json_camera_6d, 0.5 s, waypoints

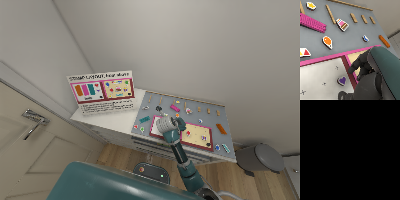R 162 178 655, 0 59 81, 90 -36 26, 25, tips 15 19 124, 15 74 125, 6 44 74, -10 40 66, -22 39 60. Base. Head 14 54. Camera 697, 0 -59 -81
{"arm": {"position": [0.162, 0.178, 0.655], "rotation": [-0.440, -0.725, 0.530, 0.898, -0.358, 0.256], "gripper": 0.025, "thumb": [0.015, 0.019, 0.124], "index": [0.015, 0.074, 0.125], "middle": [0.006, 0.044, 0.074], "ring": [-0.010, 0.040, 0.066], "little": [-0.022, 0.039, 0.060]}, "base": [0.000, 0.000, 0.000], "head": [0.245, 0.942]}

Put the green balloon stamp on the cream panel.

{"arm": {"position": [-0.019, 0.170, 0.651], "rotation": [-0.655, -0.612, 0.444, 0.756, -0.529, 0.386], "gripper": 0.025, "thumb": [0.015, 0.019, 0.124], "index": [0.015, 0.074, 0.125], "middle": [0.006, 0.044, 0.075], "ring": [-0.010, 0.040, 0.066], "little": [-0.021, 0.039, 0.059]}, "base": [0.000, 0.000, 0.000], "head": [0.246, 0.942]}
